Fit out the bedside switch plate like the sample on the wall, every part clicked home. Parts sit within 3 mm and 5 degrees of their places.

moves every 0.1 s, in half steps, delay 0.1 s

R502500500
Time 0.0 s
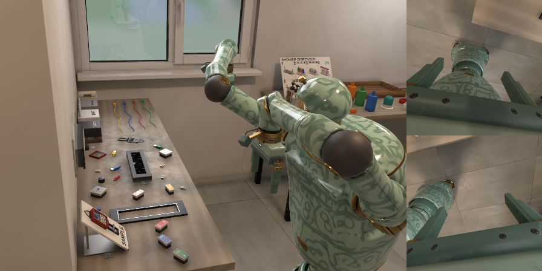C524 R528628626500600500469500595110e519593558 L551637480501600500470500595110e575579412

B500498500
L502498500 B501494500
B502488500
B503481500
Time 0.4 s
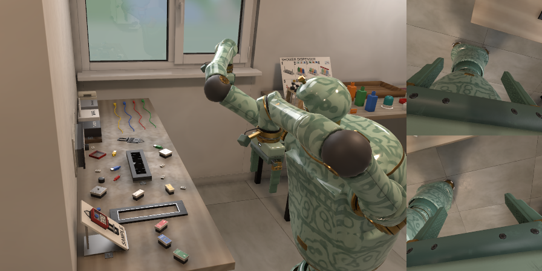C524 R527628628500600500469500595110e518593560 L550637482501600500470500595110e574579414

B504475499
B505470499
R500500502 L500500502 B505464499
B506459500
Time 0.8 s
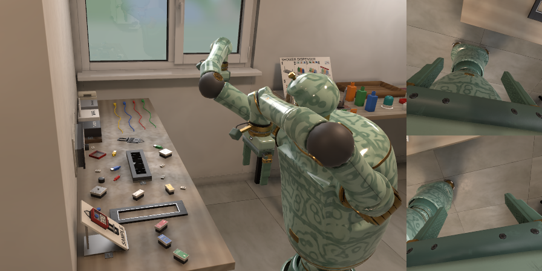C524 R522628640500600500469500595110e513593572 L544637494501600500470500595110e568579426

B507454500
B508450499
B508445499
R500500502 B508442499
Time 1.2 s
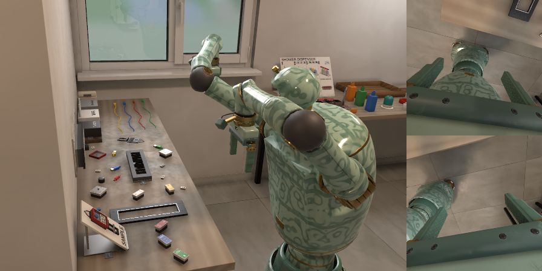C524 R514628657500600500469500595110e506593586 L536637511501600500470500595110e561580440

B509439499
B510437499
B510435499
B510434499
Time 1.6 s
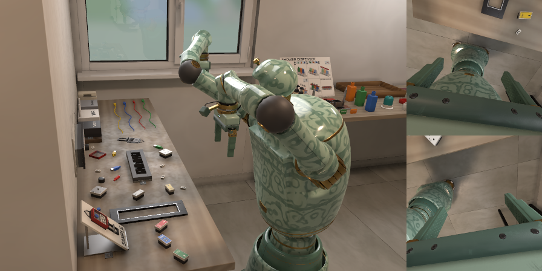C524 R501628685500600500470500595110e492593616 L523637538501600500470501596110e546580470

B510433499
B510433499
B510434499
B510434499
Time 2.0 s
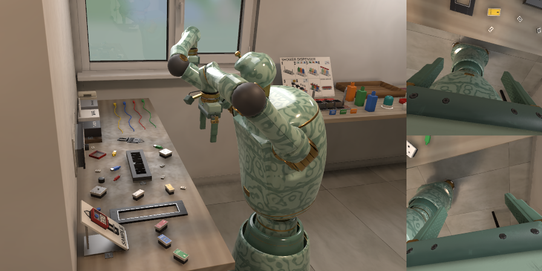C524 R489628711500600500470500595110e479593643 L510637565501600500471501596110e533580497

B509436499
B509438499
B509442499
B508445499
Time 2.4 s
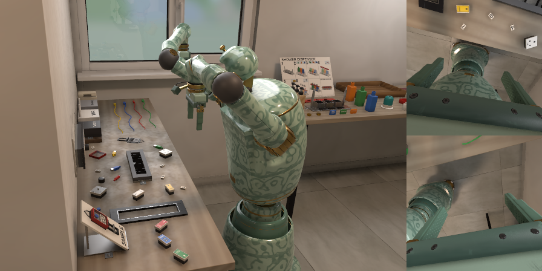C524 R479628733500600500470500595110e470593662 L500637587501600500471501596110e524580516

B507449499
B507453499
B507458499
B506463499
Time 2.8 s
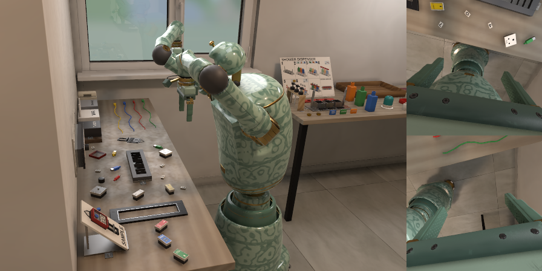C524 R470628753500600500470500596110e461593683 L490637607501600500471501596110e514579536

B505468499
B504474500
B503480500
B502486500
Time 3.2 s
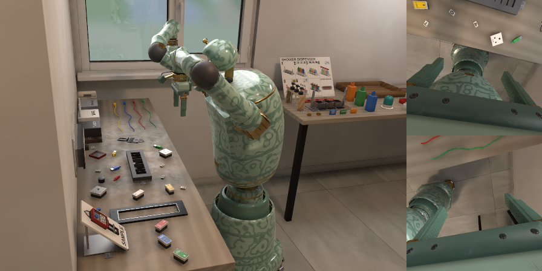C524 R464628766500600500471500596110e454593698 L484637620501600500471501596110e507579551

B501492500
hold
hold
hold
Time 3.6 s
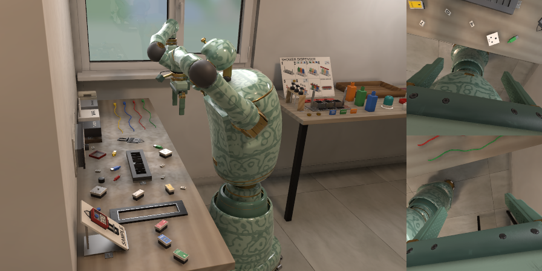C524 R463628768500600500471500596110e453593700 L483637622501600500471501596110e506579553

hold
hold
L488496493
L469492484500500502500
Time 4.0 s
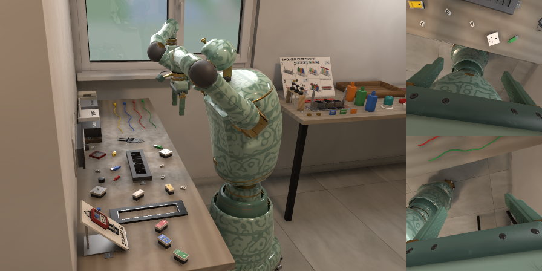C524 R463628768500600500471500596110e453593700 L483637621501600500472501596110e506580553

L440486471
L416482460500498502500
L399480451
L393478447
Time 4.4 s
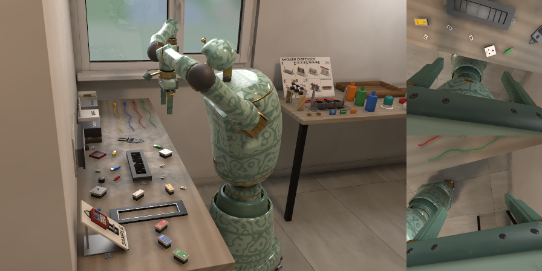C524 R463628768500600500471500596110e453593700 L469634614500600500471500596110e505582551

L401478451500498500500e470528507
L420482460e468532510
L445488473e476524509
L465492484e486512509
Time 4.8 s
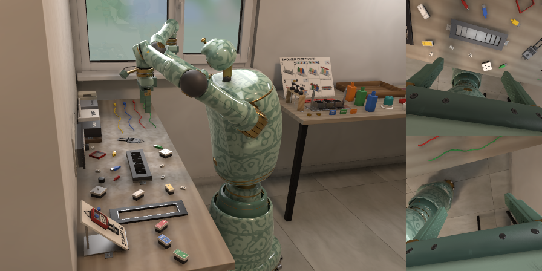C524 R463628768500600500471500596110e453593700 L449630605501600501470500595110e499588553

L484494493e494502506
Le498502502
hold
hold
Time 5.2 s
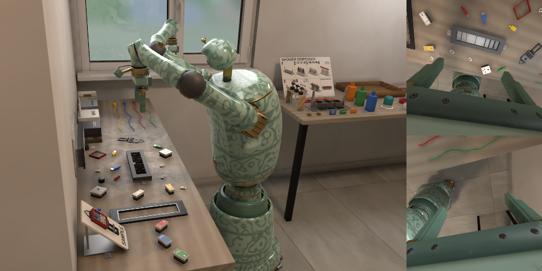C524 R463628768500600500471500596110e453593700 L446630603500600500470500595110e497589554

L502498500
hold
L504498500
hold
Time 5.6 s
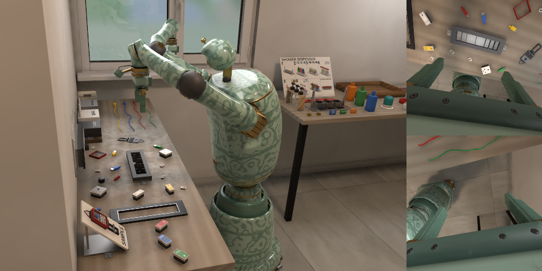C524 R463628768500600500471500596110e453593700 L446630603500600500470500595110e497589554

hold
L502498502
hold
hold
L503510488500504500460e497512486
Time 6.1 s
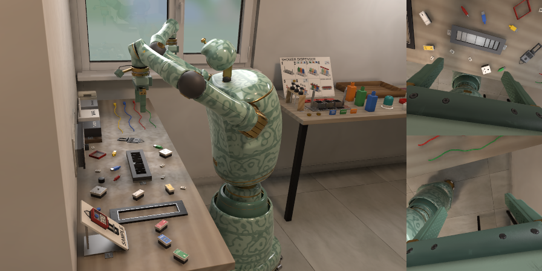C524 R463628768500600500471500596110e453593700 L446630603500600500470500595110e497589554

L505524474500512500460e497526470
L506544452500522500460e500544450
L507564432500530500485
L508578418500538500500
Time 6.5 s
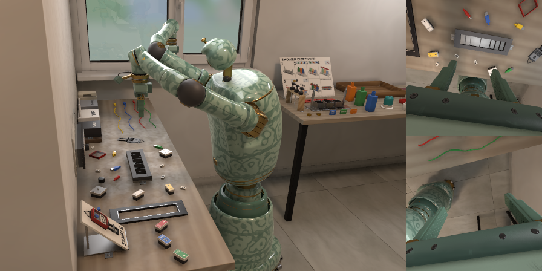C524 R463628768500600500471500596110e453593700 L447637596500600500481500598059e497595547

L510582411498542500500
L512584411498542500500
L512586411500542500500
L510586409500542500500
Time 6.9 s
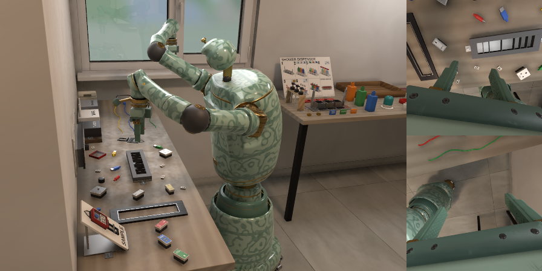C524 R463628768500600500471500596110e453593700 L450657575500600500516500599059e503616528

L510586409498540500500e538588452
L510580415498538500500
L510572423498536500500
L509558437498530500500
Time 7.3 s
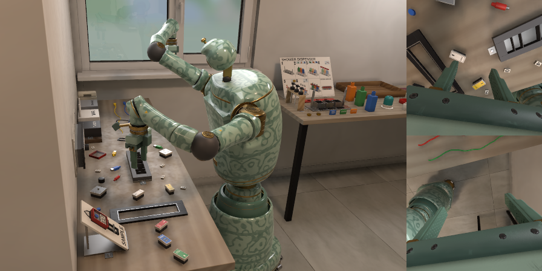C524 R463628768500600500471500596110e453593700 L452675556500600500544500590059e512633519

L506546452500522500500
L502530468500516500500
L503518480498510500500
L503508490
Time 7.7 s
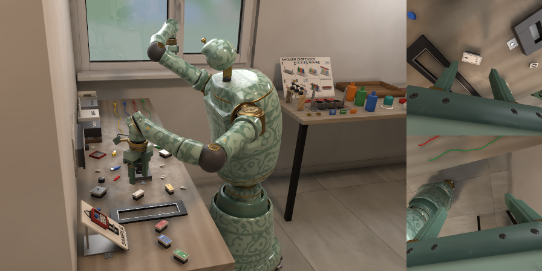C524 R463628768500600500471500596110e453593700 L453682549500600500554500584059e516638517

hold
hold
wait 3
L498498502
hold
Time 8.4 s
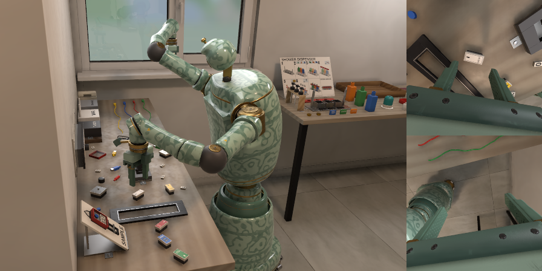C524 R463628768500600500471500596110e453593700 L453683548500600499555500584059e516639516

hold
hold
L500512498502500502500
L500526498502502502500
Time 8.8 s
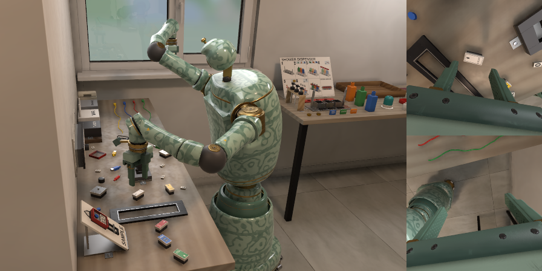C524 R463628768500600500471500596110e453593700 L452683548500600500555500584059e516640516

L500540498
L500544500500502500500
L500540500
L500530500
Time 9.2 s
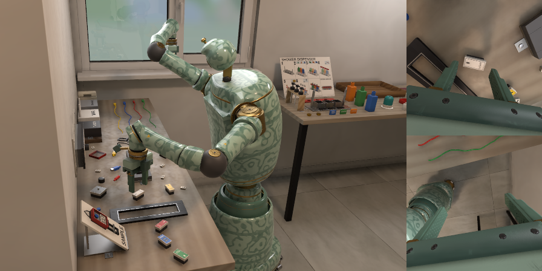C524 R463628768500600500471500596110e453593700 L452691548500600500556500583059e517645517

L502520500
L502512500
hold
hold
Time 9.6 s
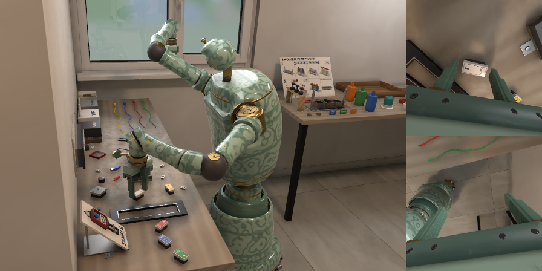C524 R463628768500600500471500596110e453593700 L452696548500600500556500583059e518647517

hold
L500498500500500500476
hold
hold
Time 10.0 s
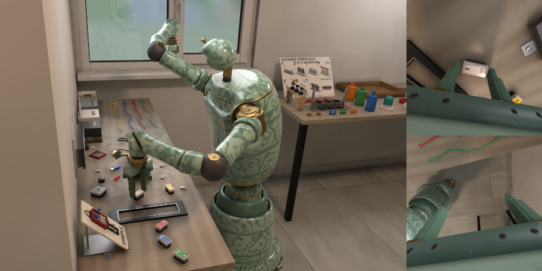C524 R463628768500600500471500596110e453593700 L452695548500600500556500583044e518647517

hold
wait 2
L502488502
L502472502
L500446508500504500500
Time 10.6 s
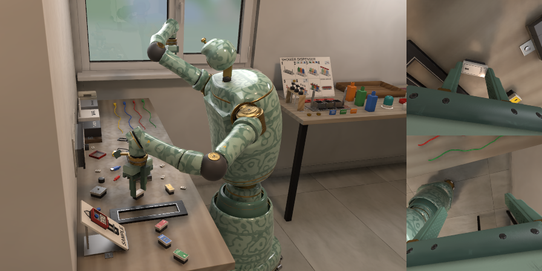C524 R463628768500600500471500596110e453593700 L452694548500600500556500583044e517646517

L501430520500510500500
L499438552500528500500
L496458584500546500500
L495480604498556500500e444502541
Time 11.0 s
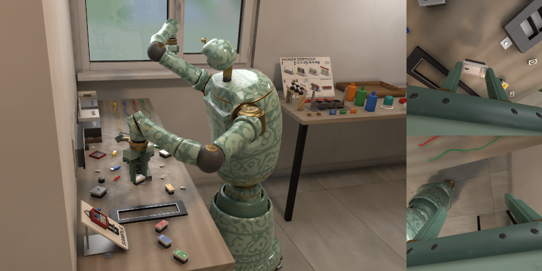C524 R463628768500600500471500596110e453593700 L452682556499600501568500574044e514639518

L495494608498558500500
L495500600500552500500
L496504584500544500500
L497516560502532500500
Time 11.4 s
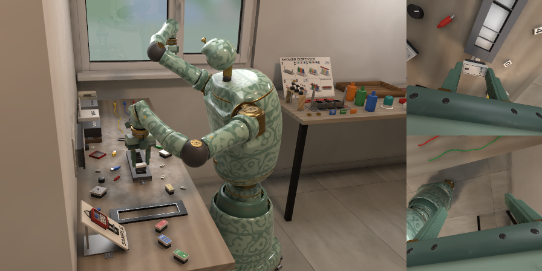C524 R463628768500600500471500596110e453593700 L450680578500600500591500541044e502640527

L498528536502520500500
L501528518500510500500
L500520506
hold
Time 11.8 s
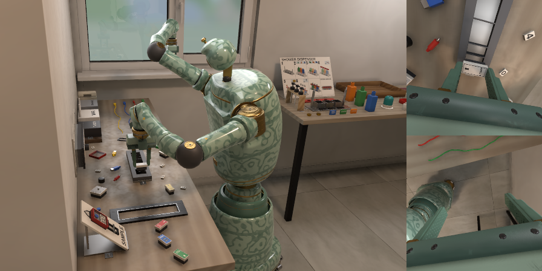C524 R463628768500600500471500596110e453593700 L450686585500600500596500528044e498644532

hold
hold
L502500500
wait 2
L500500502
L500504502
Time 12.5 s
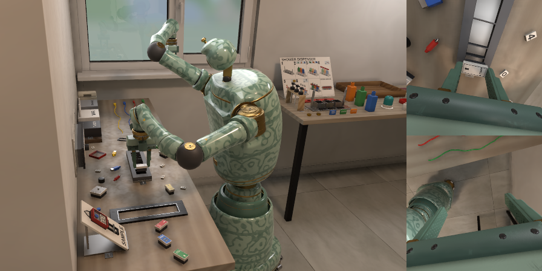C524 R463628768500600500471500596110e453593700 L450686585500600500596500528044e498645533

L500512502
L500516500
L502518500
L502516500500500502500e504522502
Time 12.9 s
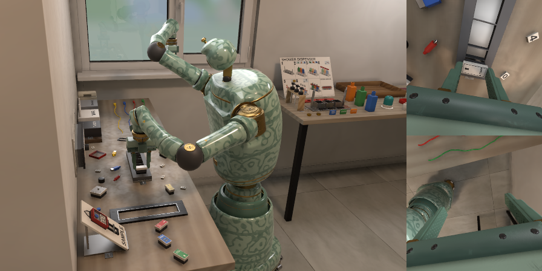C524 R463628768500600500471500596110e453593700 L450689585500600500596500528044e498647533

L502514500
L502516500
hold
hold
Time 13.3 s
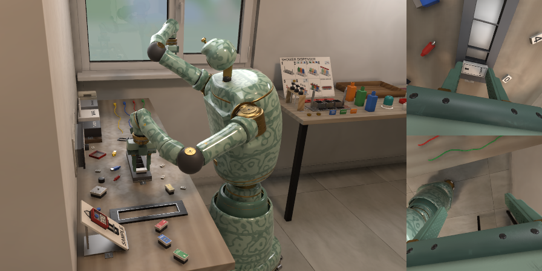C524 R463628768500600500471500596110e453593700 L450692585499600500596501528044e499650533

L502514498
L502524498
L502528498
L502530498
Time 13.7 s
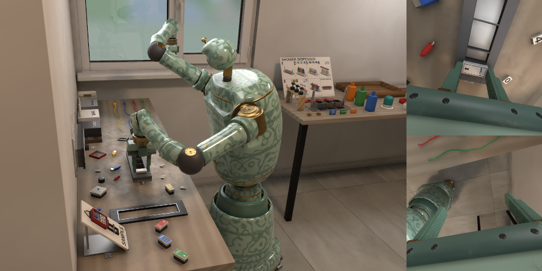C524 R463628768500600500471500596110e453593700 L450693585498600500596501528044e499651533

hold
L502526498
hold
hold
L502514498
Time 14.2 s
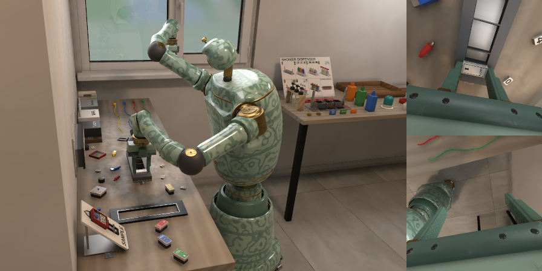C524 R463628768500600500471500596110e453593700 L450693585499600500596501528044e499652533

L502504498
L502500498
L502496498
hold
hold
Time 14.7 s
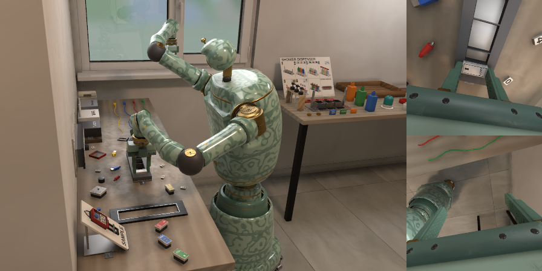C524 R463628768500600500471500596110e453593700 L450693585499600500596501528044e499651533

L502496498500500498515
hold
hold
hold
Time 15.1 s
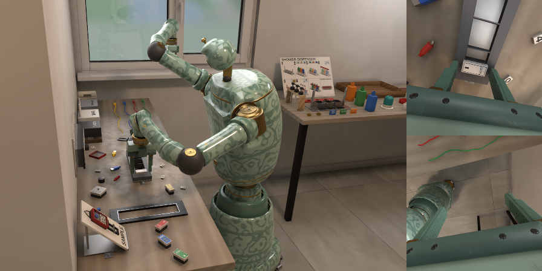C524 R463628768500600500471500596110e453593700 L450693585500600500596500528059e499651533

hold
hold
L502484502
L504470500500504500500
L519458487500522500500
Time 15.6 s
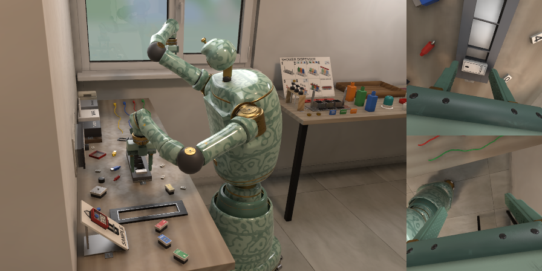C524 R463628768500600500471500596110e453593700 L450690585500600500596500527059e499648533

L537456470500544500500
L554470455500568500500e542504460
L565490447498584500500
L571500440498590500500
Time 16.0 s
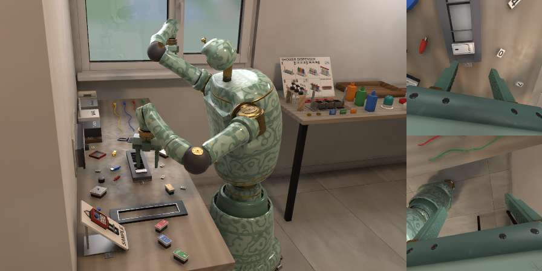C524 R463628768500600500471500596110e453593700 L458683578499600501600501490059e504646527

L571500440498590500500
L567500445498586500500e574510456
L560502451498576498500e568498463
L550502459498564498500e561492469
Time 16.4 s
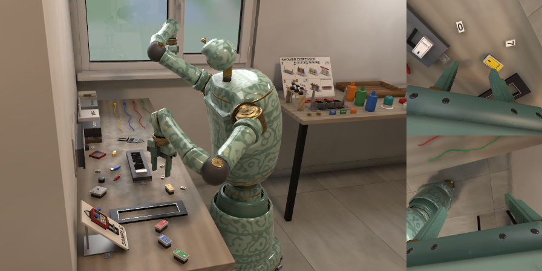C524 R463628768500600500471500596110e453593700 L474683565499600500569501428059e523650515

L540500468500550498500
L527500479500532498500
L515500487500520500500
L508500496
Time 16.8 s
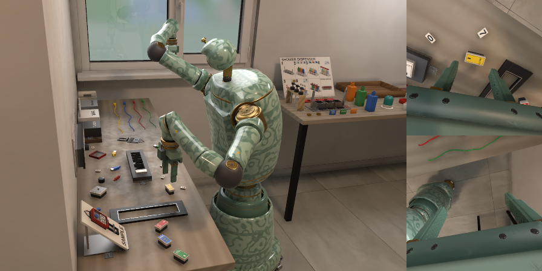C524 R463628768500600500471500596110e453593700 L480683560499600500548501412059e530650512

hold
hold
hold
L500510500
L500522502498498498500
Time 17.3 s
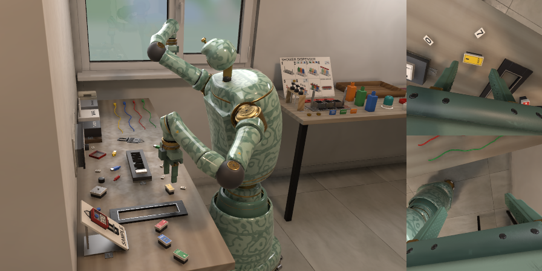C524 R463628768500600500471500596110e453593700 L480684559499600500546501411059e531651512

L500532502
L498540504500498500500
L500538502
L502530500
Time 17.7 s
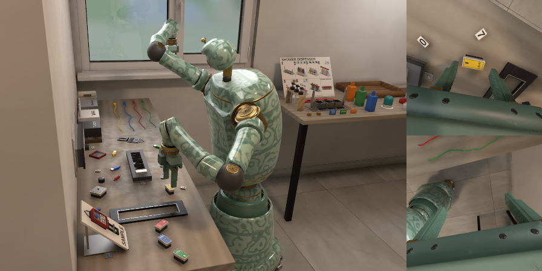C524 R463628768500600500471500596110e453593700 L480691560500600500548500412059e532656513

L500518500
L500510502
L500504500
hold
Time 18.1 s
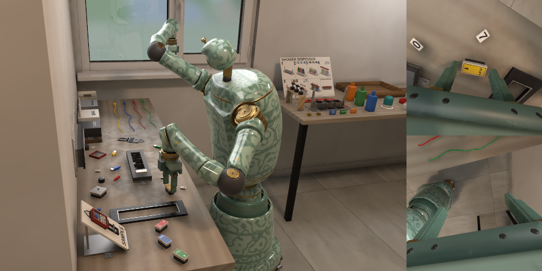C524 R463628768500600500471500596110e453593700 L480695560500600500548500412059e533658514

hold
L502500500500500500477
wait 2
L500498500
hold
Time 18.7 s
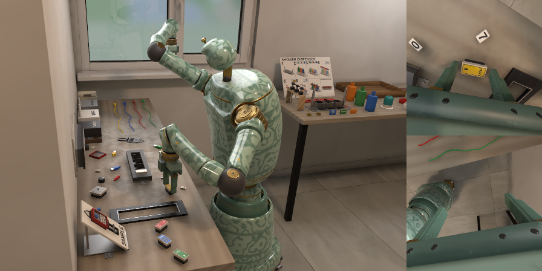C524 R463628768500600500471500596110e453593700 L480695560500600500548500412059e533658514

hold
hold
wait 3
L502486500
L500470502500498500500
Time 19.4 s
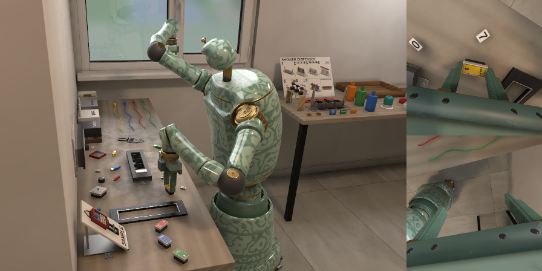C524 R463628768500600500471500596110e453593700 L480695560500600500548500412044e533657513

L496444506500492500500
L487428515500482500500
L464440536500456500500
L443464555500432500500e415462530
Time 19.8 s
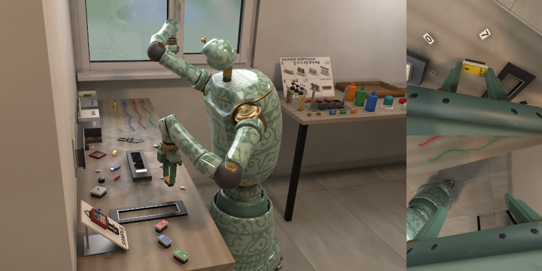C524 R463628768500600500471500596110e453593700 L479685561500600500553500415044e528650513

L433482565502418500500e412474542
L431494567502414500500
L429498570502414502500
L431498567500416502500
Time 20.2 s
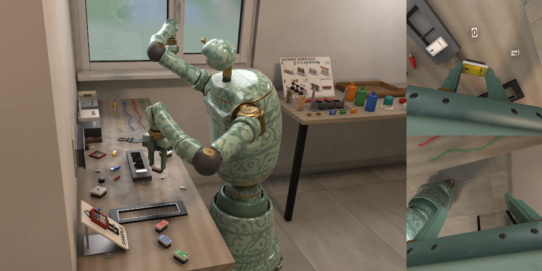C524 R463628768500600500471500596110e453593700 L465680574501600500590499457044e510642521

L437500561500422502500
L445504553502432502500
L460516540502450502500e468506538
L475530525502468502500
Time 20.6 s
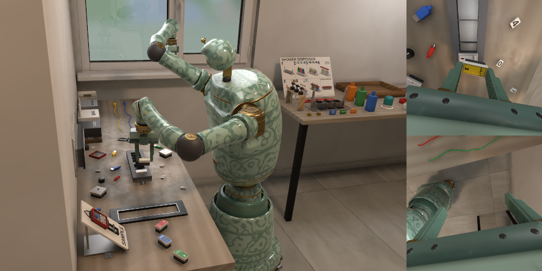C524 R463628768500600500471500596110e453593700 L450681588501600499598499518044e495637534

L489532513500484502500
L496522504500494502500
hold
hold
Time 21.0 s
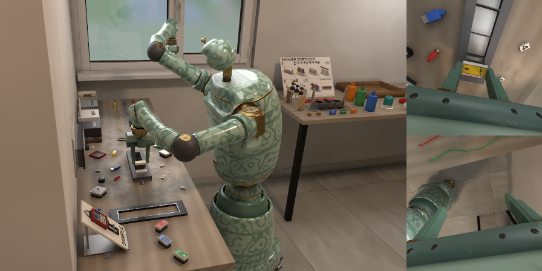C524 R463628768500600500471500596110e453593700 L448686590500600500596500528044e494640536

hold
L502502500
L502504500
L502508500
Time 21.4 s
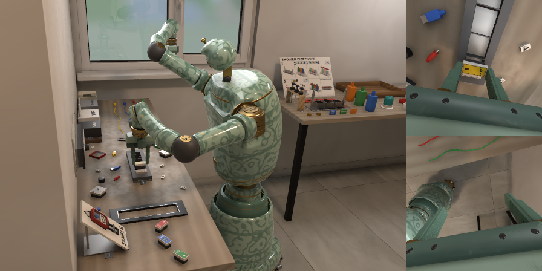C524 R463628768500600500471500596110e453593700 L448687590500600500596500528044e494641536

L500514500
L500518500
L500516500
L502514500
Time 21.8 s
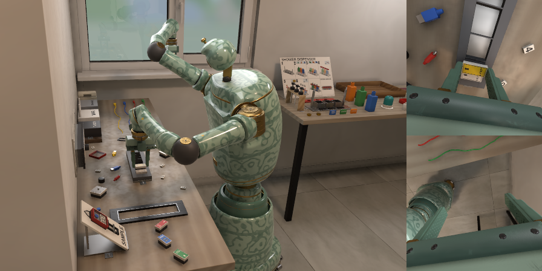C524 R463628768500600500471500596110e453593700 L448690590500600500596500528044e495643536

L502514500
hold
hold
hold
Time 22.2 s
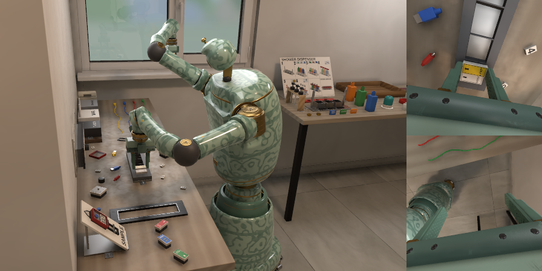C524 R463628768500600500471500596110e453593700 L448691590500600500596500528044e495644536

L502516498
L502526498
L502530498
L502534498
hold
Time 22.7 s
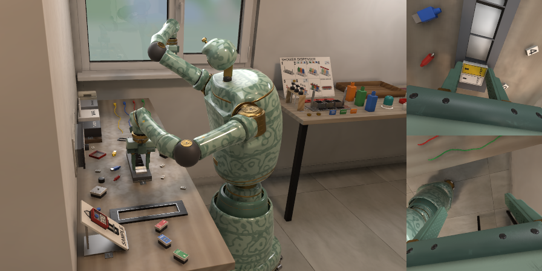C524 R463628768500600500471500596110e453593700 L448693591499600500596501528044e495645536

L502526498
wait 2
L502516498
L502506498
L502500498
L502496500
